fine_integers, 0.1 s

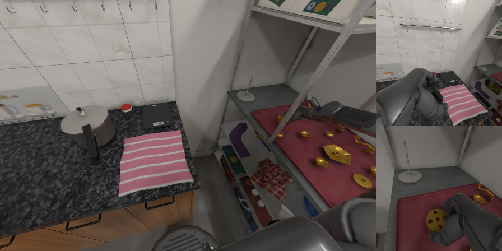R 437 -689 51, 33 34 -88, 72 -70 0, 34, tips 14 14 124, 14 81 126, 7 44 64, -10 41 57, -21 40 52. L 302 317 366, 8 -70 -71, -98 10 -20, 40, tips 15 -20 124, 21 -74 125, 4 -74 125, -12 -75 122, -27 -77 109. Base. Head -18 45. Camera 77 -27 565, 66 -22 -72, -31 -95 0
43737,-68867,5054,-26469,-11140,-6633,3376,1427,1366,12423,1446,8089,12553,670,4395,6431,-972,4082,5733,-2146,4045,5166,30150,31665,36554,16531,-19745,8734,3952,1519,-1973,12403,2098,-7434,12513,408,-7416,12505,-1241,-7486,12165,-2745,-7674,10890,0,0,0,-3122,7835

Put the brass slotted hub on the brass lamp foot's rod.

43185,-69130,9456,-26469,-11144,-6656,1932,1600,3199,12139,1607,6276,12250,669,4498,6262,-973,4181,5648,-2112,4051,5147,30131,31703,36543,16524,-19735,8745,3964,1532,-1949,12406,2095,-7440,12510,410,-7434,12510,-1242,-7459,12163,-2739,-7733,10894,1,2,-1,-3118,7834
